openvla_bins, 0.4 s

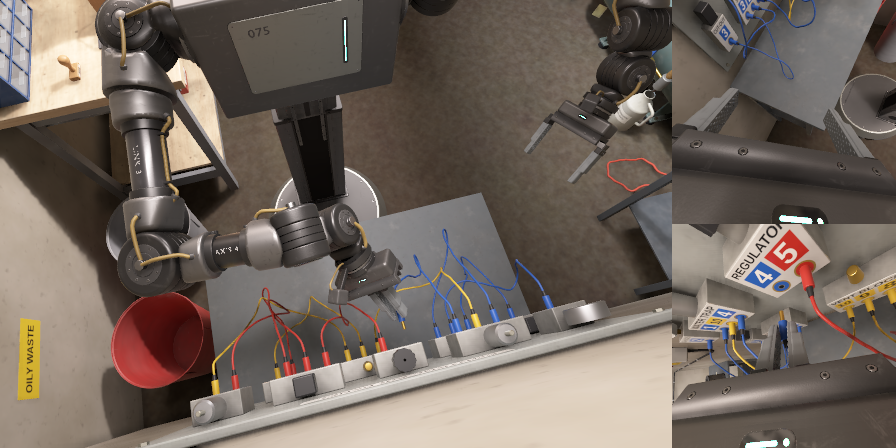R 113 162 727, 58 74 34, -78 38 50, 10. L 477 -136 863, -44 77 46, -47 -64 61, 110. Base. Camera 1078, -4 -33 -94

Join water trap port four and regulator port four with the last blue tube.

123 139 122 128 128 128 0 128 128 128 128 128 128 255 128 128 128
